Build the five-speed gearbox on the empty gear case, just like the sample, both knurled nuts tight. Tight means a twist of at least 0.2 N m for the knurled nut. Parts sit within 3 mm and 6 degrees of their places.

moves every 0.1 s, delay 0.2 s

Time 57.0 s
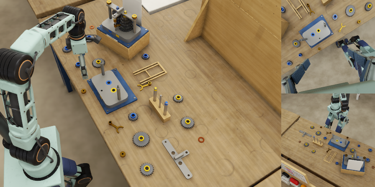C554 R438744468500600497521497402138e409655390

hold
R500497500
R500491500e500491500
R500483500e500482500
R500476500e500478500
R500475500e500479499
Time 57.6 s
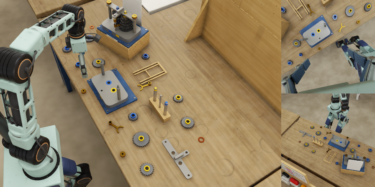C554 R438738468500600497521497402138e409651389

R500477500e500479499
R500479500e500479500
R500480500e500479500
R500483500e500479501
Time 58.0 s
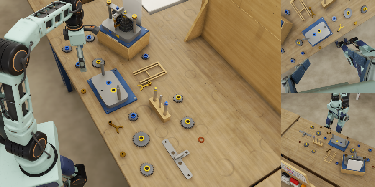C554 R438730468500600497521497402138e409642389

R500490500e500484501
R500497500
hold
hold
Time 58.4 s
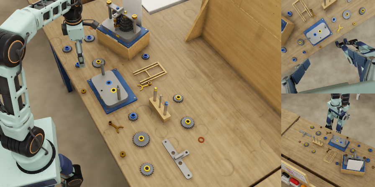C554 R438725468500600497521497402138e409635390

hold
hold
B501502502
B504506506
B508512511
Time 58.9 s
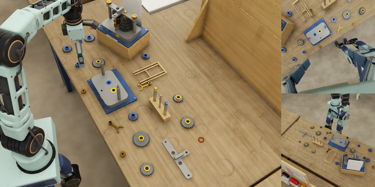C554 R437725468500600497521498402138e409635390

B511519516
B514524521
B517529526
B519532529
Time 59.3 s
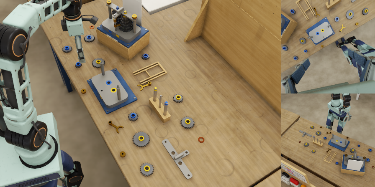C554 R434725481500600497526498404138e410635399

B520535531
B521535532
B521535532
B521535532
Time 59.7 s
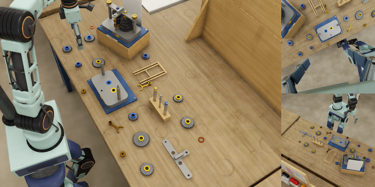C554 R429725498500600497534497406138e411635417

B519533530
B517529526
B515525523
B512521519
